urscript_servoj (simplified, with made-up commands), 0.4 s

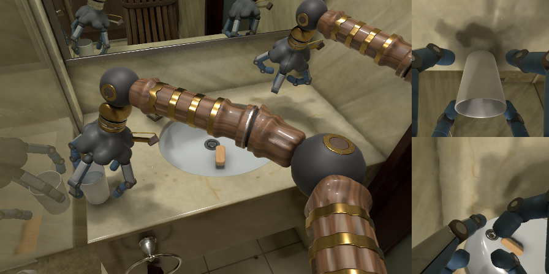R joints 21 87 -79 46 72 -79 -116, 1000 -230 906, 31 0 -95, -73 64 -24, 15, tips 0 0 179, 34 0 132, 0 34 132, -34 0 132. L joints -36 85 87 85 -99 -75 -2, 775 400 873, 0 37 -93, -71 -65 -27, 105, tips 0 63 179, 62 0 179, 0 -62 179, -63 0 179. Torso joints 189. Camera 254 288 1472, 68 -23 -70, -31 -95 2
right: servoj([0.3619, 1.5110, -1.3767, 0.7979, 1.2603, -1.3708, -2.0238])
right: rq_move(235)
right: set_thumb([0.000, 0.000, 0.179])
right: set_index([0.034, 0.000, 0.132])
right: set_middle([0.000, 0.034, 0.132])
right: set_ring([-0.034, 0.000, 0.132])
left: servoj([-0.6314, 1.4782, 1.5240, 1.4898, -1.7221, -1.3157, -0.0430])
left: rq_move(118)
left: set_thumb([0.000, 0.063, 0.179])
left: set_index([0.062, 0.000, 0.179])
left: set_middle([0.000, -0.062, 0.179])
left: set_ring([-0.063, 0.000, 0.179])
set_torso([0.189])

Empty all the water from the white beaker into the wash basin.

right: servoj([0.3613, 1.5110, -1.3766, 0.7968, 1.2604, -1.3709, -2.0243])
left: servoj([-0.6288, 1.4778, 1.5242, 1.4899, -1.7198, -1.3150, -0.0461])
left: rq_move(136)
left: set_thumb([0.000, 0.053, 0.179])
left: set_index([0.053, 0.000, 0.179])
left: set_middle([0.000, -0.053, 0.179])
left: set_ring([-0.054, 0.000, 0.179])
